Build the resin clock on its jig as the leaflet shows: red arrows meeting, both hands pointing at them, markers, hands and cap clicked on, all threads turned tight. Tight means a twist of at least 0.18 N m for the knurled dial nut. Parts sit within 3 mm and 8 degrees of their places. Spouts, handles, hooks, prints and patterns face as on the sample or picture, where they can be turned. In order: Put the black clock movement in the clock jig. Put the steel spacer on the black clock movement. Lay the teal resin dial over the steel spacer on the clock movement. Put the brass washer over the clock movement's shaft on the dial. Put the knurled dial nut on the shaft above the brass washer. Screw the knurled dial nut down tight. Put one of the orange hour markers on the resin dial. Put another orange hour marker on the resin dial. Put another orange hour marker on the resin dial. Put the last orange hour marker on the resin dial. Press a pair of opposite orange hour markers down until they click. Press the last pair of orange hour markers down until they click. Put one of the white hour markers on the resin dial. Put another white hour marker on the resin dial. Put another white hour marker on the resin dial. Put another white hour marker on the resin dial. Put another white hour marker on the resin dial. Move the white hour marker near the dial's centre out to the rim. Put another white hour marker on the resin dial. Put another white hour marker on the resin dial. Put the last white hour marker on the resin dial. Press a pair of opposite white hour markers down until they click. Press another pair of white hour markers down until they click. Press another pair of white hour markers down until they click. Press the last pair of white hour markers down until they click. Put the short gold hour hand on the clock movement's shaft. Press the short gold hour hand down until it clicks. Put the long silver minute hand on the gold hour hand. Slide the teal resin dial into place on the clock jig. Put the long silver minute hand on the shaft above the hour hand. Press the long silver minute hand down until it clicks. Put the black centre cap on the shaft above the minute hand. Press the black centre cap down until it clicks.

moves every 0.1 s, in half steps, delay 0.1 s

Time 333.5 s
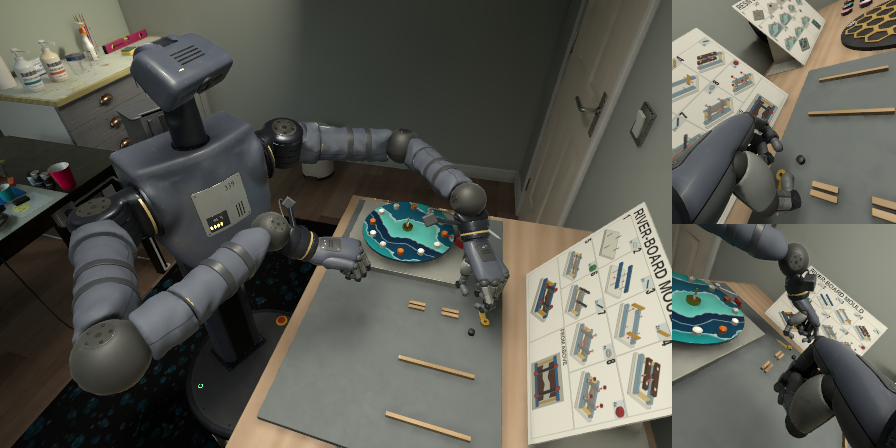C540 R502652392529595508596471501000t521544580i517547624m506544574r490540566l478539560e417610322 L563667380489598481465514593018t517477606i517432608m506456574r490460566l479461560e537630489

L515520499510472501500t500497499i500503499m500500499r500500499l500500499e505496470
L518520497510472501500t501499500i500498500m500500501r500500501l501500501
L518520497510474501500
L516520497510474501500t500500501
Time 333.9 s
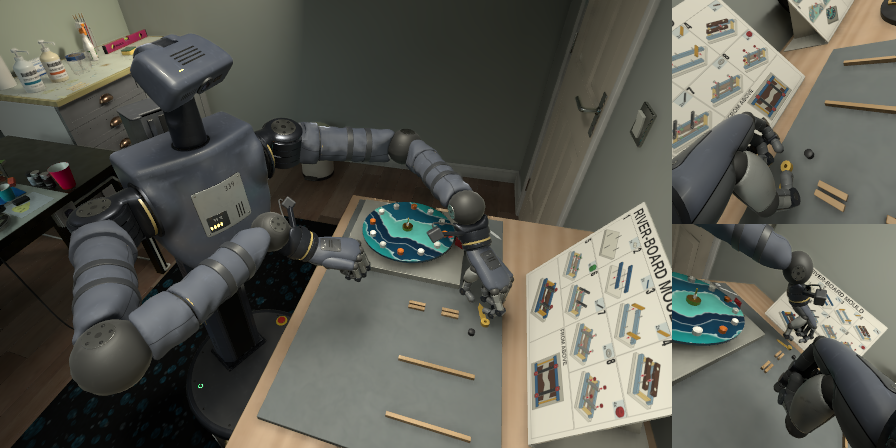C540 R502652392529595508596471501000t521544580i517547624m506544574r490540566l478539560e417611322 L568672379491599488445505583014t517474606i517433607m506457573r490460566l479461559e538628484

L515520499511476499500
L515522499507484498500
L513524498504490499500
L506516500
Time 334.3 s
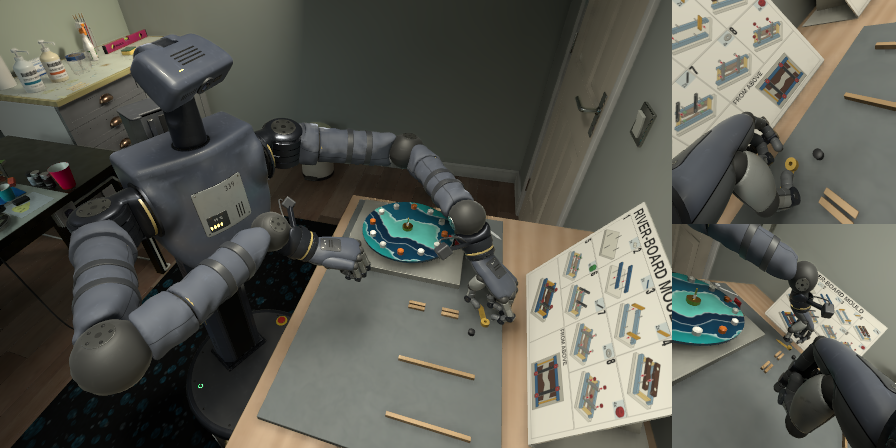C540 R502652392529595508596470501000t521544580i517547624m506544574r490540566l478539560e417611322 L572676378493599493433501574015t517474607i517432607m506456574r490460566l479461560e538629480

hold
hold
hold
hold
